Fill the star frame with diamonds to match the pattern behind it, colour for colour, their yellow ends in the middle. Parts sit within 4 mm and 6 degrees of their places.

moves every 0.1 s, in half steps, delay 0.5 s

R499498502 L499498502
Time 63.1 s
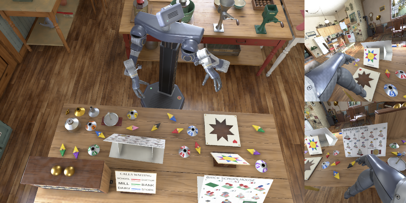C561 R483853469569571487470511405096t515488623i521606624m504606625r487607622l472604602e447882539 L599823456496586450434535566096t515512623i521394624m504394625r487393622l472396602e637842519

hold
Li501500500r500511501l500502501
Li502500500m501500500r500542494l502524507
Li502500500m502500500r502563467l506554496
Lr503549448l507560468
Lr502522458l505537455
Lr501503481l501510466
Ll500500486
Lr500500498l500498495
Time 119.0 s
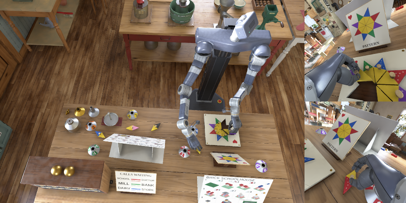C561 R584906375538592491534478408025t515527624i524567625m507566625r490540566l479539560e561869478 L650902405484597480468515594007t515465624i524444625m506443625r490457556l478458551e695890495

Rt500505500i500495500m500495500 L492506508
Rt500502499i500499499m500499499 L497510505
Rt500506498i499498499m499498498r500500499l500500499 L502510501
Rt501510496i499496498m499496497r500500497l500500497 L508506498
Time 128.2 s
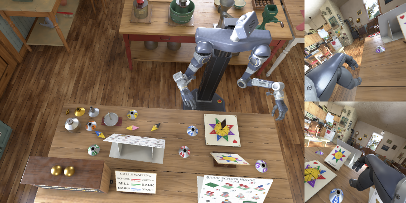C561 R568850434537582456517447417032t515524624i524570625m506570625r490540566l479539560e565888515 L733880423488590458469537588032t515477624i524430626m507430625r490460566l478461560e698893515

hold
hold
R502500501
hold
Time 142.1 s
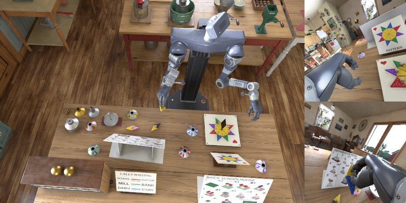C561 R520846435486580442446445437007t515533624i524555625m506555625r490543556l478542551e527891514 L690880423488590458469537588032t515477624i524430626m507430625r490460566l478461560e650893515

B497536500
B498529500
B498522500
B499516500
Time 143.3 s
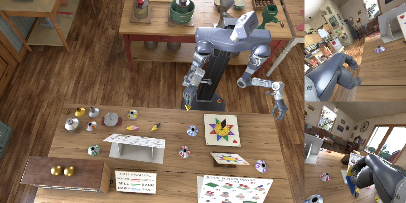C561 R563846436486580442446444437007t515533624i524555625m506555625r490543556l478542551e574891515 L733880424488590458469537588032t515477624i524430626m507430625r490460566l478461560e697893516

R570534492509504494500
R582540490511506493500
R586542488511506493500
R586544488511504493500
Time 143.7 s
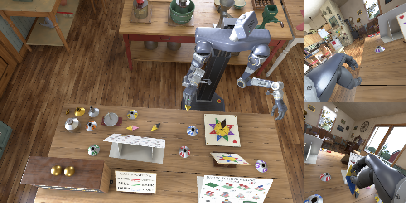C561 R563847436486580442446445437007t515534624i524555625m506555625r490543556l478542551e574891515 L733880424488590458469537588032t515477624i524430626m507430625r490460566l478461560e697893516

R584544490511504493500
R584544490510504491500e505490457
R584544490510504491500
R582546490510504491500
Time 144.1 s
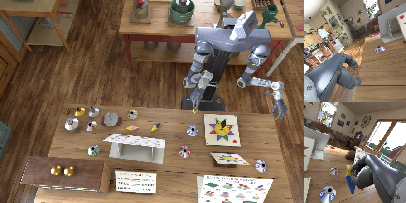C561 R580855434488585448441452435007t515534624i524555625m506555625r490543556l478542551e577891512 L733880424488590458469537588032t515477624i524430626m507430625r490460566l478461560e697893516

R582548489510504491500
R582548489510504491500e538492471
R580548491508504492500e541494477
R580552491509504494500
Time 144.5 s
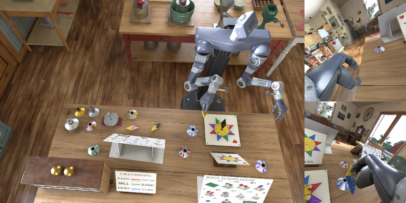C561 R599865431491589455436460434007t515534624i524555625m506555625r490543556l478542551e579889505 L733880424488590458469537588032t515477624i524430626m507430625r490460566l478461560e697893516

R578552490508504492500
R576556490510504491500
R572560491508504492500
R564562493506502492500
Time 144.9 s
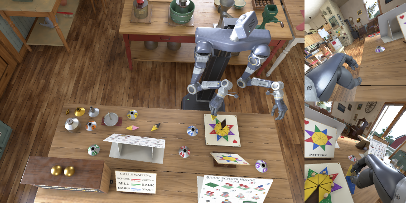C561 R618876428495592462432469434007t515534624i524555625m506555625r490543556l478542551e585887497 L733880424488590458469537588032t515477624i524430626m507430625r490460566l478461560e697893516

R547556496505500495500
R524542498503502495500
R508524500
hold
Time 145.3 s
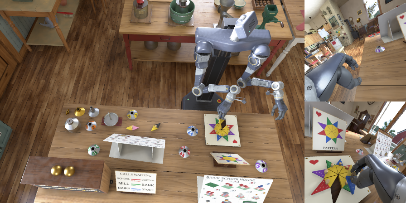C561 R636889426499595469428478435007t515534624i524555625m506555625r490543556l478542551e594885491 L733880424488590458469537588032t515477624i524430626m507430625r490460566l478461560e697893516

R499498502500498500500
hold
R496500501
R490506503501502502500
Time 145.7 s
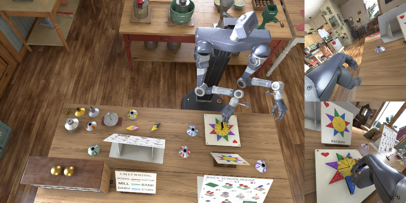C561 R645900425502596472426482435007t515534624i524555625m506555625r490543556l478542551e599884490 L733880424488590458469537588032t515477624i524430626m507430625r490460566l478461560e697893516

R487512506
R489514505499500502500
R495512503
R499510502500500500500
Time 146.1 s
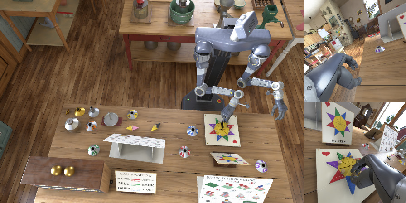C561 R645901425502596472426483435007t515534624i524555625m506555625r490543556l478542551e599884491 L733880424488590458469537588032t515477624i524430626m507430625r490460566l478461560e697893516

R498510501
R497506495
R493504489
R494508493
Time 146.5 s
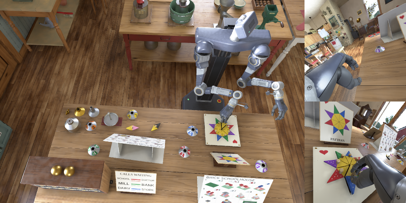C561 R643904425500596472426481435007t515534624i524555625m506555625r490543556l478542551e598885492 L733880424488590458469537588032t515477624i524430626m507430625r490460566l478461560e697893516

R498512501
R500510506
R503504510
R502500508
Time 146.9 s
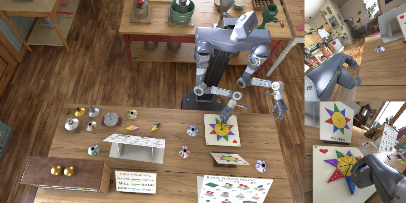C561 R643906424500596472426481435007t515534624i524555625m506555625r490543556l478542551e597886493 L733880424488590458469537588032t515477624i524430626m507430625r490460566l478461560e697893516

hold
hold
hold
hold
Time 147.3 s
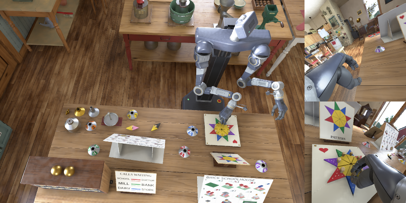C561 R643908424500596472426481435007t515534624i524555625m506555625r490543556l478542551e597886494 L733880424488590458469537588032t515477624i524430626m507430625r490460566l478461560e697893516

R497498503
hold
hold
Rt500507498i499497499m500496499
R496498501t500502500i500499500m500499500
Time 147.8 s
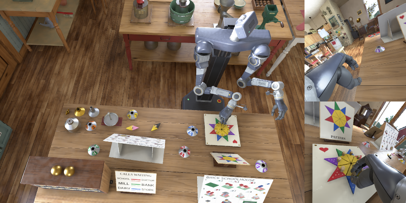C561 R643908425500596472426481435007t515534624i524555625m506555625r490543556l478542551e597886494 L733880424488590458469537588032t515477624i524430626m507430625r490460566l478461560e697893516

Rt500499500i500501500m500501500
R498496501t500498500i500502500m500502500
R498492501t500497500i500503500m500503500
R499486502t500496500i500504500m500504500
R499474502t500491500i500512500m500513500r500498504l501498503
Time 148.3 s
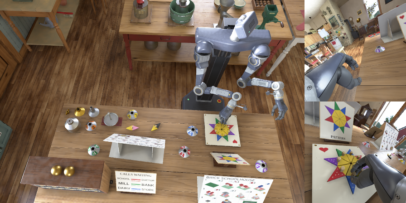C561 R643908425500596472426481435007t515534624i524555625m506556625r490543556l478542551e597886494 L733880424488590458469537588032t515477624i524430626m507430625r490460566l478461560e697893516

R498458507t500494500l500499503e500490484
R485442529495500503500i499508500r500498507l500498505
R473432553489500505500r500500504l500499503
R469432570487502506500r500500504e504522547
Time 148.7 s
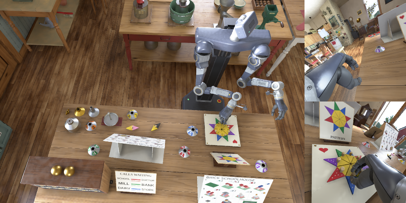C561 R642907424500596472426481435012t515531624i524558625m506558626r490543556l478542551e597886494 L733880424488590458469537588032t515477624i524430626m507430625r490460566l478461560e697893516

R466438575488502507500r500500502l501500502e521530579
R467452569489502507500r500500502e520526584
R471466555491502506500r500500502e512518567
R483482531493502506500l500500502e506508538
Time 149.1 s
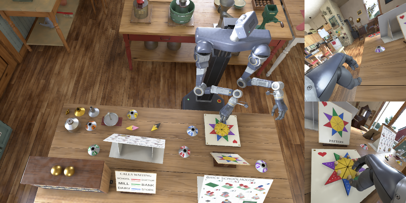C561 R641898427500595470426480436031t515524624i524569625m506570626r490541560l478540555e597885492 L733880424488590458469537588032t515477624i524430626m507430625r490460566l478461560e697893516

R492494510r500499501
hold
hold
hold
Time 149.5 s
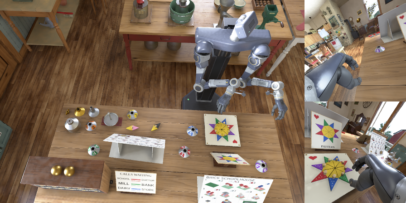C561 R634885442496592462427471438032t515523624i524570625m506571626r490541564l479540558e599890506 L733880424488590458469537588032t515477624i524430626m507430625r490460566l478461560e697893516

hold
hold
hold
hold
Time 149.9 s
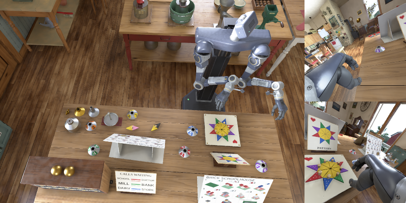C561 R632882445493591459427467440032t515523624i523570625m506571626r490540566l478539560e599891511 L733880424488590458469537588032t515477624i524430626m507430625r490460566l478461560e697893516

hold
hold
hold
hold
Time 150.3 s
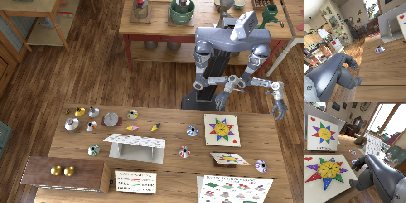C561 R632882445493591459427467440032t515523624i523570625m506571626r490540566l478539560e599891511 L733880424488590458469537588032t515477624i524430626m507430625r490460566l478461560e697893516

hold
hold
hold
hold
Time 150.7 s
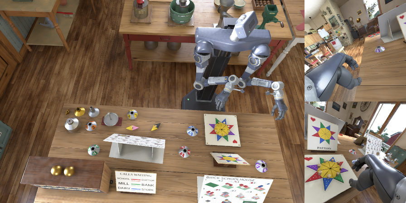C561 R632882445493591459427467440032t515523624i523570625m506571626r490540566l478539560e599891511 L733880424488590458469537588032t515477624i524430626m507430625r490460566l478461560e697893516

done
